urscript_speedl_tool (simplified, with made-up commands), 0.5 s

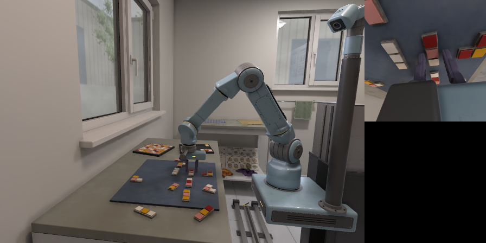R 32 356 894, -1 100 0, 100 1 -8, 32. Base. Camera 386, 0 15 99, 100 -1 0

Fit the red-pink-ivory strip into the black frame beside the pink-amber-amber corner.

speedl(in_tool([0.000, 0.000, 0.005, 0.01, -0.02, 0.00]), a=5)
rq_move(196)
set_base([0.000, 0.000, 0.000])
